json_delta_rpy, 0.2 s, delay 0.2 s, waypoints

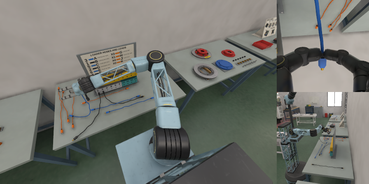R 712 392 255, 64 41 -65, -31 91 27, 2, tips 0 -14 158, 30 118 163, 0 11 161, -30 115 165. Base. Camera 9 172 915, 57 -25 -78, -41 -91 0

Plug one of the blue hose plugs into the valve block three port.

{"arm": {"position": {"x": -21.4, "y": -90.5, "z": -85.6}, "rotation": {"roll": -2.1, "pitch": 10.7, "yaw": -5.7}, "grip": 0.00, "thumb": {"thumb_x": 0.0, "thumb_y": 3.5, "thumb_z": -1.7}, "index": {"index_x": 0.0, "index_y": 2.7, "index_z": -2.4}, "middle": {"middle_x": 0.0, "middle_y": -5.5, "middle_z": -3.4}, "ring": {"ring_x": 0.0, "ring_y": 4.7, "ring_z": -3.5}}, "base": {"forward": -0.2, "left": 0.0, "turn_left": 0.0}}
